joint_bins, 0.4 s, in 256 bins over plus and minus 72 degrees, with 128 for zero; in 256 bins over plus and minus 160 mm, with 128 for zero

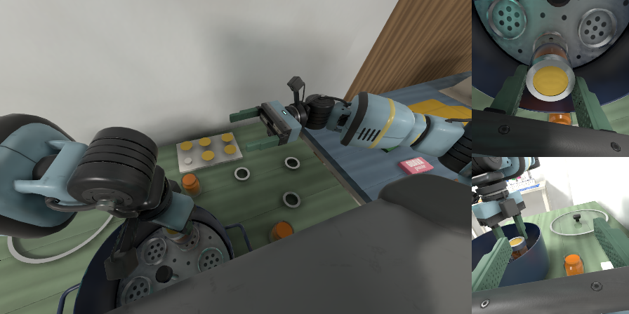R joints 89 64 -73 110 -10 47 -96, 457 -140 228, -1 100 0, 100 1 -1, 95. L joints 117 25 -88 129 -89 91 -112, 334 56 135, 1 -1 -100, 60 80 0, 51. Torso joints 400. Base. Camera 187 -26 498, 58 -21 -78, -34 -94 0

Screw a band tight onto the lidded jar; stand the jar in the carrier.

128 128 128 128 128 128 128 220 124 127 123 127 121 127 128 92 128 128 128 128
